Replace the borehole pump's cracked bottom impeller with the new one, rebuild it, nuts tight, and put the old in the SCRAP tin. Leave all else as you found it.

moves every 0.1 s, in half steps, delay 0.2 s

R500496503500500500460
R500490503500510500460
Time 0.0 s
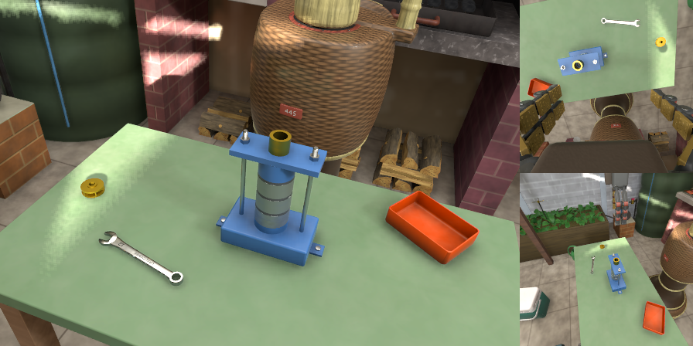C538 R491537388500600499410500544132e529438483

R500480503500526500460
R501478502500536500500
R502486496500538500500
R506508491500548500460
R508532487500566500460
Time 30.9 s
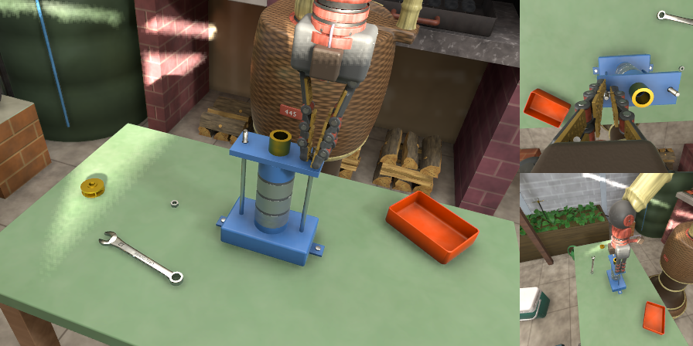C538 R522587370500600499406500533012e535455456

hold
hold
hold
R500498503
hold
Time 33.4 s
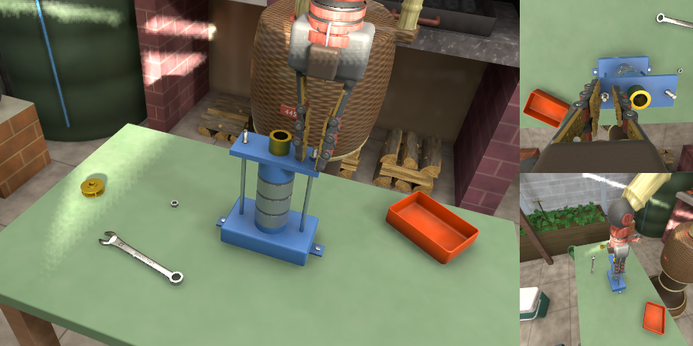C538 R522587370500600499405500532019e534455457

R508498494
R503498470
R493498460
R484498462
R477498469
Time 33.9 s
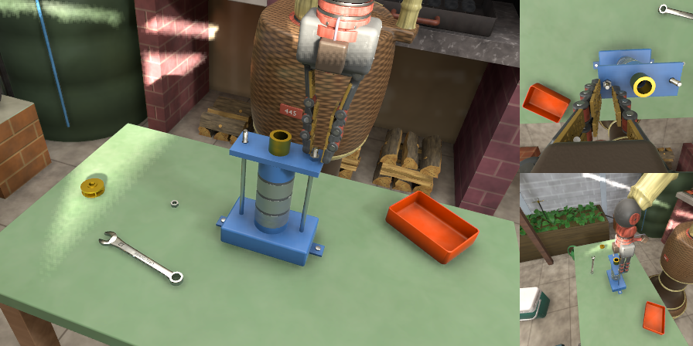C538 R524587372500600500405500532019e535455457

R481496491
R491494514
R503494535
R510496550
R512498553
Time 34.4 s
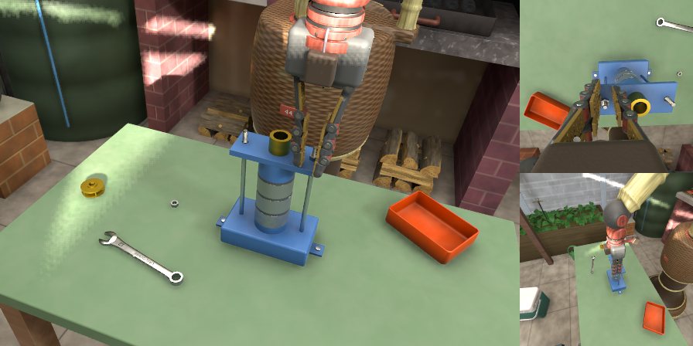C538 R521587366500600500405500532019e534457454

R512498543
R511498522
R508498494
R503498470
R493500460
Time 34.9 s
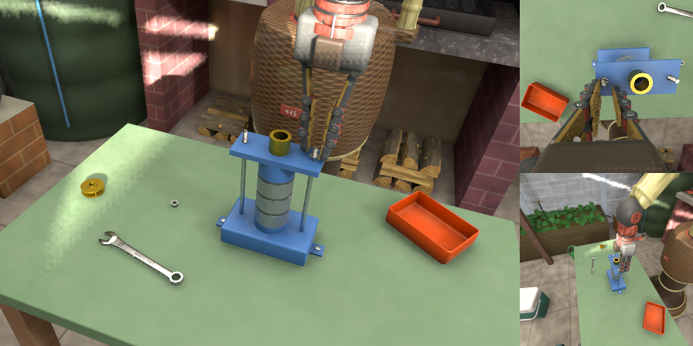C538 R524587375500600499405500532018e535453460

R483498463
R477496469
R482496493
R492494516
R503494535
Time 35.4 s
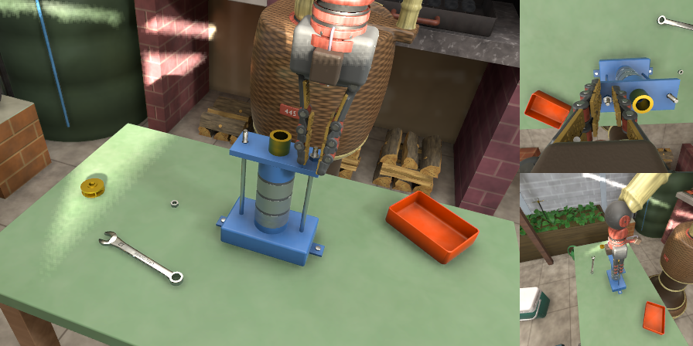C538 R521587366500600501405499532018e534458453

R510496550
R512498551
R512498543
R510498520
R508498494
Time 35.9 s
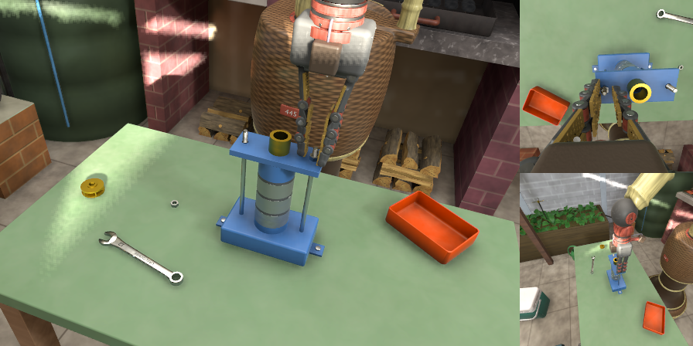C538 R523587373500600499405500532019e535454458

R503498470
R493498460
R483498463
R477496469
R481498491
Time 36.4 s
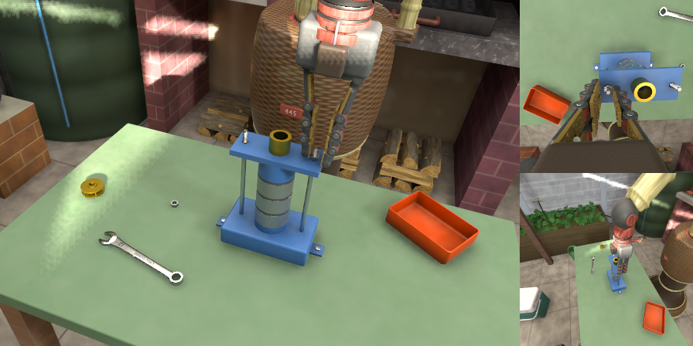C538 R524587371500600500405499532019e535456455

R492496516
R504494536
R511494552
R512498553
R512498543
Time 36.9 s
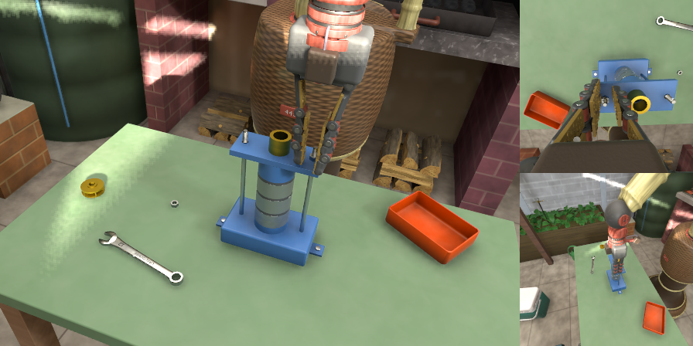C538 R521587368500600500405500532019e534456455

R509498518
R508500491
R503498470
R493498460
R489496476
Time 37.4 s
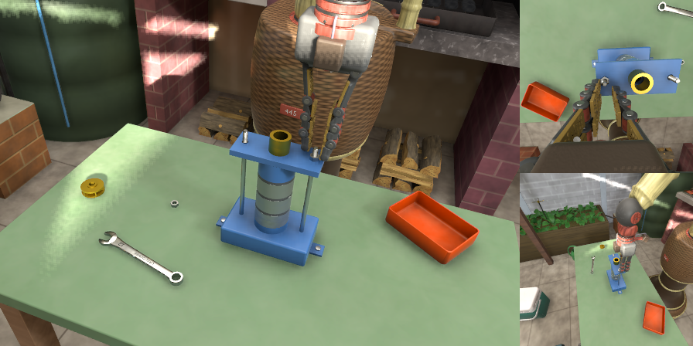C538 R524587374500600499405500532018e535454458

R493496500
R497496517
hold
R498494507
hold
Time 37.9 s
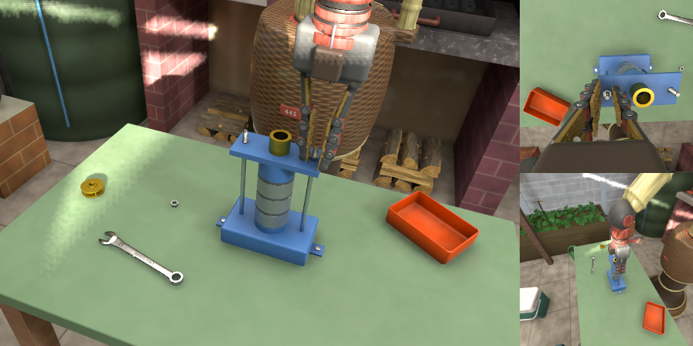C538 R523587370500600500405499532018e535456456

hold
R500498503
R501496504500500500509
hold
R500496503500512500500
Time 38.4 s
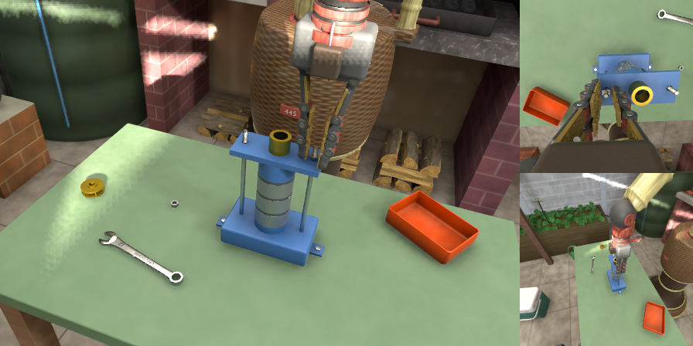C538 R523587370500600500405500532018e535455456

R498498501500554500500
R498500501500594500500
R498498501500614500500
R498498504498618501500
R498498504498618501500
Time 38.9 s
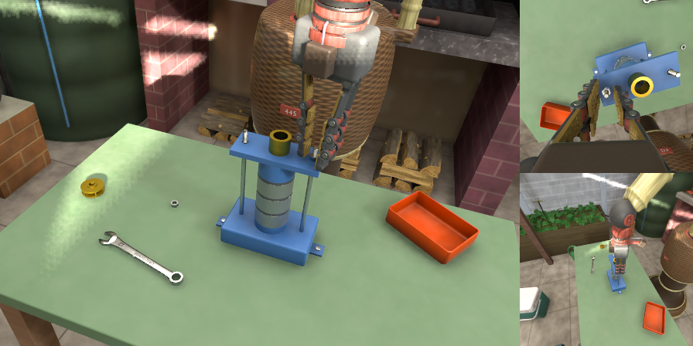C538 R523587370500600500423500564027e535456456

R499498506500618500500
R500498503500618500500
R500498503500618500500
R500498503500618500500
R498498504500620500500
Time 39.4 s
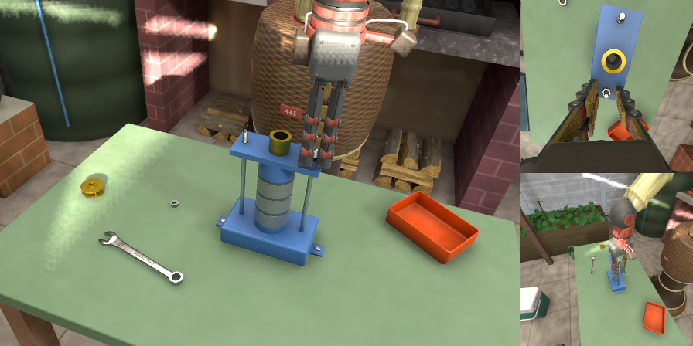C538 R523587370500600500511500599027e535455456

R498498504500620500500
R501498504500608500482
R501498504502564499500
R500498503502522499500
hold
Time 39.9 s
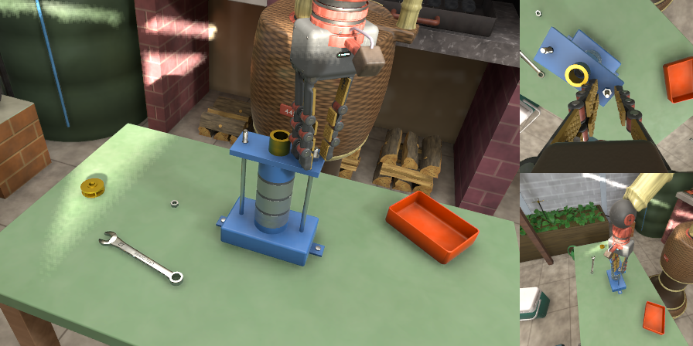C538 R522587370500600499596500528027e535455456

hold
hold
R500496503
hold
R497496502498490501500
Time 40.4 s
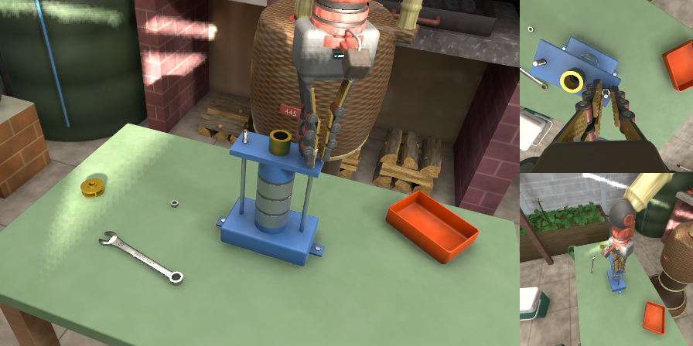C538 R523587370500600500598500519012e535456456

R497494502498448501497
R497494502500406500505
R497496502500386500500
R497496502500384500500
R498494504499384498500
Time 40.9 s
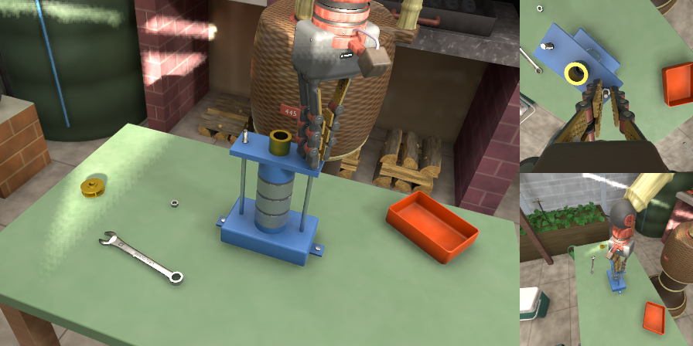C538 R523587370500600500591500542013e535456456

R498494501499382498500
R501494502499382498500
R503494500498384501504
R504494502500384500500
R501494504499384498500
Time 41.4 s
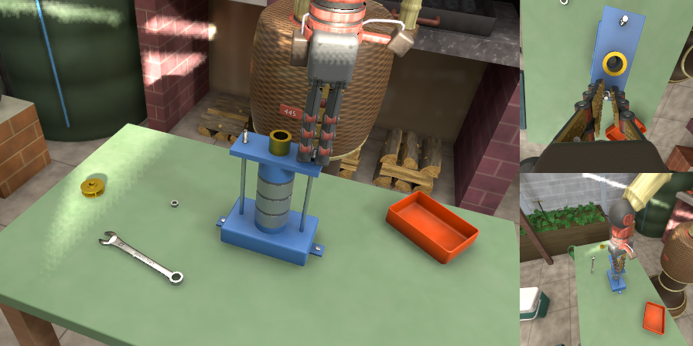C538 R522587370500600500496500600013e534456456

R500494503499384498505
R498494501499384498500
R498494501500384500500
R500494503502384499500
R500494503500384500500
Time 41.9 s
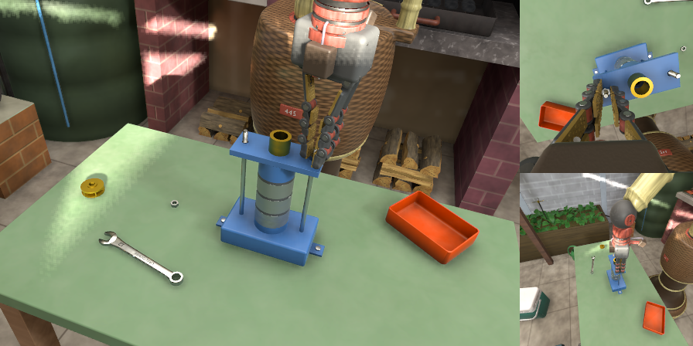C538 R523587370500600500411500545013e535456456

R499494506499384498500
R501494504499384498500
R500496503500384500500
R500496503500384500500
R498496504502384499500
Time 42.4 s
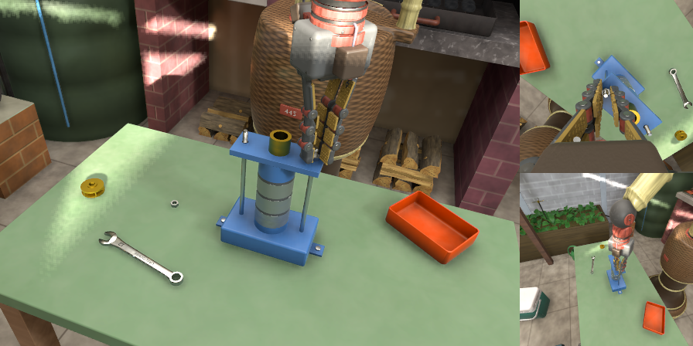C538 R523587370500600499417500444013e535455456

R496496505500384500500
R495494506500384500500
R494494505500384500500
R498494504500384500500
R498494504500384500500
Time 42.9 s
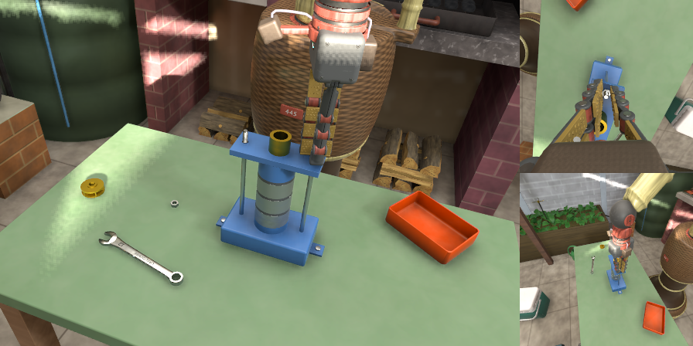C538 R523587370500600500509500400013e535456456

R495494504500394500500
R494494502500434500500
R494494499498476501500
hold
hold
